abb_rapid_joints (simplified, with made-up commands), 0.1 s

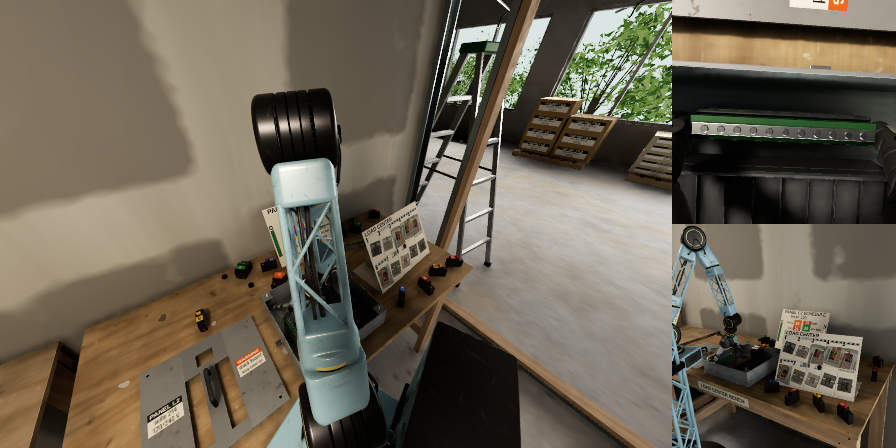R joints 38 21 -12 147 50 34 -76, 339 -171 61, 16 37 -92, 93 -36 2, 147, tips 0 -86 176, 30 126 156, 0 84 178, -30 124 158. Torso joints 524. Base. Camera -13 129 834, 44 -70 -56, -84 -53 0
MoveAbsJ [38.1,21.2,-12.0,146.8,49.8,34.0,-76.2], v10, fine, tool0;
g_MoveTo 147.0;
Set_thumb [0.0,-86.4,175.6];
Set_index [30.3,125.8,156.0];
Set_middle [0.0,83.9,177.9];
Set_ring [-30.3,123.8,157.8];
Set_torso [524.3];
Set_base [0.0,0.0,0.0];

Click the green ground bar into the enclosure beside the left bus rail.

MoveAbsJ [37.2,20.8,-12.6,146.5,48.3,34.4,-73.9], v40, fine, tool0;
g_MoveTo 128.3;
Set_thumb [0.0,-53.3,181.4];
Set_index [30.3,127.5,154.3];
Set_middle [0.0,33.0,182.0];
Set_ring [-30.3,125.4,156.8];
Set_base [0.2,0.0,0.0];
